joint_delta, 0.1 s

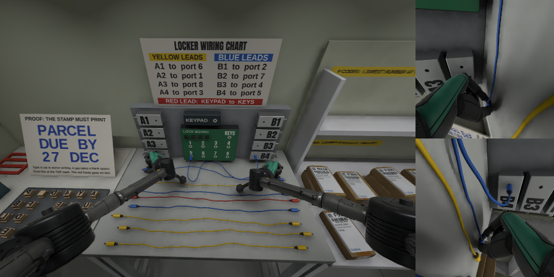R joints 55 31 -87 70 0 -79 53, 563 -317 13, -2 -77 -64, 100 -7 6, 1, tips 14 35 125, 16 58 127, 6 44 69, -10 41 61, -21 40 55. L joints 48 18 -65 52 -16 -67 39, 624 285 13, 6 77 -63, -100 3 -5, 2, tips 14 -32 125, 16 -55 126, 7 -43 69, -10 -41 61, -21 -40 55. Torso joints 321. Base. Head 0 36. Camera 111 0 609, 78 0 -63, 0 -100 0

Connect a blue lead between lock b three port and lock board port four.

R502541494570494494491499t502507499i501492498m500500500r500500500l500500500 L484547505602509465475498t502493498i500503498m500500499r500500500l500500500 B500500500 E501500
